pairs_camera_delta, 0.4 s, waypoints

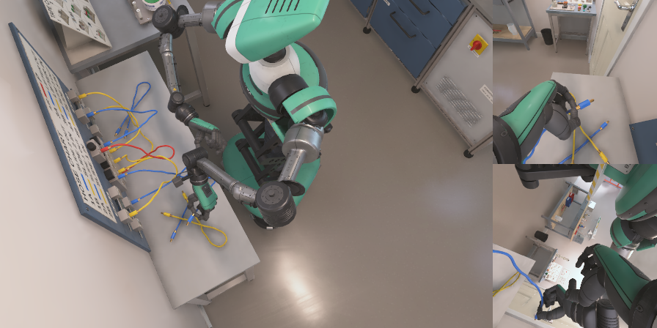R -120 -29 1318, 10 99 -8, 99 -10 1, 15, tips 18 26 106, 17 68 108, 7 43 74, -10 40 66, -21 39 60. L -176 172 1293, -46 61 65, -76 -65 7, 0, tips 17 -41 105, 19 -53 107, 6 -45 63, -10 -43 56, -22 -42 51. Base. Camera 2209, -2 -36 -93

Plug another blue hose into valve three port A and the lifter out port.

R: position x=-45 y=-12 z=-81 rotation rx=+0.1 ry=+0.0 rz=+0.0 grip=+1 thumb thumb_x=+0 thumb_y=+0 thumb_z=+0 index index_x=+0 index_y=-1 index_z=+0 middle middle_x=+0 middle_y=+1 middle_z=-1 ring ring_x=+0 ring_y=+0 ring_z=+0 little little_x=+0 little_y=+0 little_z=+0 | L: position x=-19 y=-56 z=-67 rotation rx=+2.7 ry=-2.7 rz=+14.6 grip=+1 thumb thumb_x=+2 thumb_y=-9 thumb_z=-4 index index_x=+2 index_y=+9 index_z=-5 middle middle_x=+0 middle_y=+0 middle_z=-1 ring ring_x=+0 ring_y=-1 ring_z=-1 little little_x=+0 little_y=-1 little_z=-1 | base forward=+0 left=+0 turn_left=+0.0
